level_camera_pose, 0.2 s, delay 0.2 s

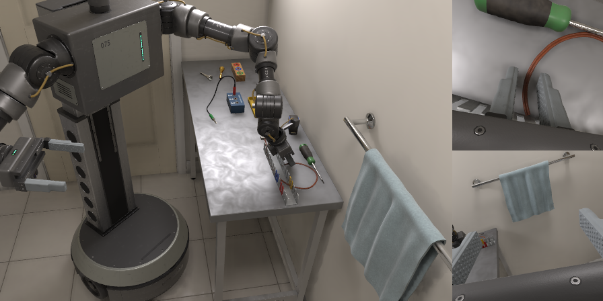R -308 550 627, 100 7 -2, -2 1 -100, 110. L 265 924 1117, 48 87 14, 27 1 -96, 23. Camera 1742, 2 62 78, 100 -3 0
R423638407600507498498501400110 L566731529548587514527501404023

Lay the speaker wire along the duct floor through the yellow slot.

L566732529548587514527500404020
